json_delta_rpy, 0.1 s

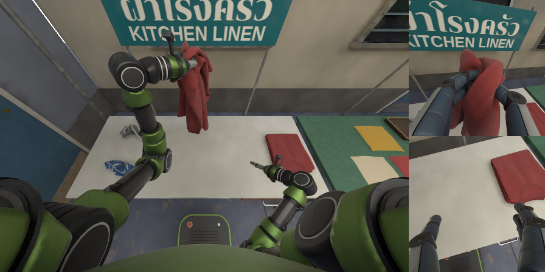R 403 -343 1053, 60 -12 -79, -19 -98 0, 126, tips 0 -75 146, 12 74 147, -12 74 147. L 615 64 1522, 93 -23 -28, -24 -97 0, 2, tips 0 15 146, 12 -4 147, -12 -5 147. Base. Head 0 55. Camera 106 0 1769, 57 0 -82, 0 -100 0

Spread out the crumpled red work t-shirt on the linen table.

{"left": {"position": {"x": 1.1, "y": 0.6, "z": 10.8}, "rotation": {"roll": -0.1, "pitch": -0.6, "yaw": -0.1}, "grip": 0.00}}
